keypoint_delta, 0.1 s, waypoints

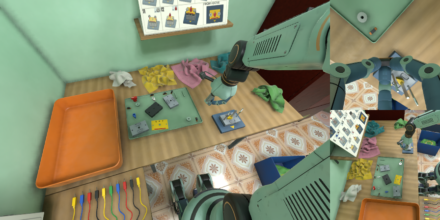R 214 463 362, -5 99 14, 89 -2 46, 7, tips 0 -15 146, 13 9 146, -4 2 145. Base. Camera 633, 0 83 56, 100 0 0

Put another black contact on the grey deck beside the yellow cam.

R531500486505500506500501496t500501500i498498499m499501500 B500500500
